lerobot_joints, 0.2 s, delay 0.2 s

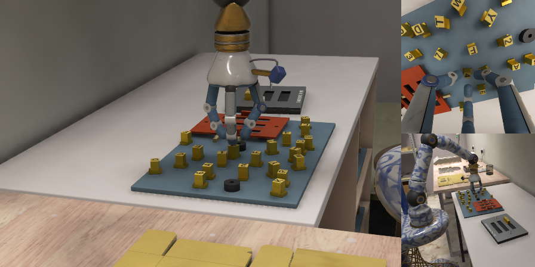R joints -32 21 -11 104 5 55 -22, 466 175 57, 0 0 -100, 75 66 0, 25, tips 0 -21 146, 18 10 146, -18 10 146. Torso joints 461. Base. Camera 165 1185 395, 32 -90 -31, -94 -33 -3
{"j1.pos": -32.4, "j2.pos": 21.4, "j3.pos": -11.2, "j4.pos": 103.7, "j5.pos": 5.0, "j6.pos": 55.2, "j7.pos": -22.1, "grip.pos": 18, "thumb_x.pos": 0.0, "thumb_y.pos": -20.8, "thumb_z.pos": 146.2, "index_x.pos": 17.8, "index_y.pos": 10.1, "index_z.pos": 146.2, "middle_x.pos": -17.9, "middle_y.pos": 10.5, "middle_z.pos": 146.3, "t1.pos": 461.4, "forward.pos": 0.0, "left.pos": 0.0, "turn_left.pos": 0.0}

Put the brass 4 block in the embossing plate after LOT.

{"j1.pos": -31.6, "j2.pos": 23.0, "j3.pos": -10.8, "j4.pos": 105.1, "j5.pos": 5.3, "j6.pos": 52.2, "j7.pos": -23.8, "grip.pos": 12, "thumb_x.pos": 0.0, "thumb_y.pos": -16.8, "thumb_z.pos": 146.1, "index_x.pos": 13.8, "index_y.pos": 8.1, "index_z.pos": 146.2, "middle_x.pos": -13.9, "middle_y.pos": 8.4, "middle_z.pos": 146.3, "t1.pos": 461.4, "forward.pos": 0.0, "left.pos": 0.1, "turn_left.pos": 0.0}
